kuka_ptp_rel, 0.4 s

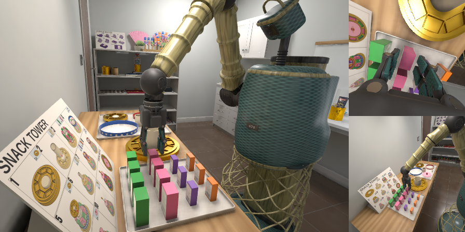R joints 151 -9 9 108 4 -42 -64, 696 -80 99, 0 0 -100, -96 29 0, 46. Torso joints 465. Camera 1007 442 400, -58 -76 -29, -80 60 5

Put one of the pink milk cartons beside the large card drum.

PTP_REL {A1 -1.20, A2 -0.13, A3 -0.02, A4 0.33, A5 -0.05, A6 1.53, A7 0.24}
